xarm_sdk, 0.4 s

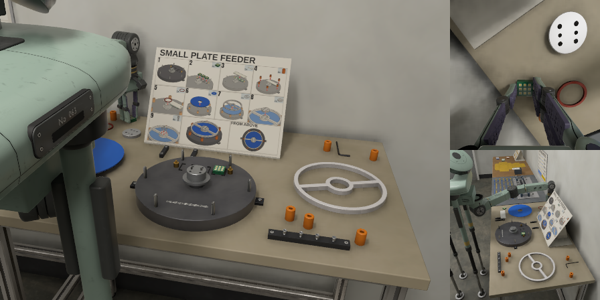R 906 115 24, 0 0 -100, -85 52 0, 29. Base. Camera -379 -414 589, 88 13 -45, 17 -98 4
arm.set_servo_cartesian([905.6, 115.0, 23.9, -180.0, 0.1, -121.6])
arm.set_gripper_position(206)
base.move(0.0, 0.0, 0.0)

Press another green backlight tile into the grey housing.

arm.set_servo_cartesian([891.3, 116.5, 43.3, -180.0, 0.1, -121.1])
arm.set_gripper_position(129)
base.move(-0.2, -0.1, 0.0)
